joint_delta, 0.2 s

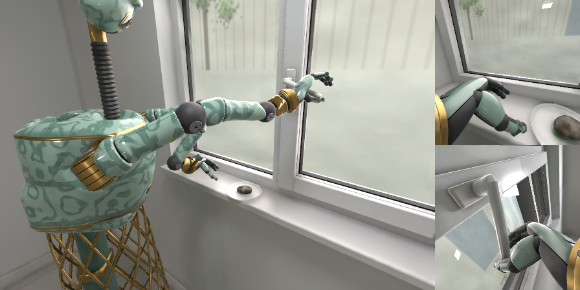R joints 119 -8 33 42 -2 30 -22, 668 23 1392, 91 28 -32, 31 7 95, 32, tips 12 17 104, 18 62 105, 3 62 105. L joints 107 2 21 142 -127 -100 -111, 348 229 1052, 73 3 -68, -8 -99 -13, 62, tips 13 -2 105, 18 -76 105, 3 -76 105. Torso joints 845. Camera 331 -673 1495, 3 94 -34, 100 -5 -4

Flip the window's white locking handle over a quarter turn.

R531495476503478506471485t500528492i500500499m500500500 L493499498507498491513501t500500500i500500500m500500500 T501
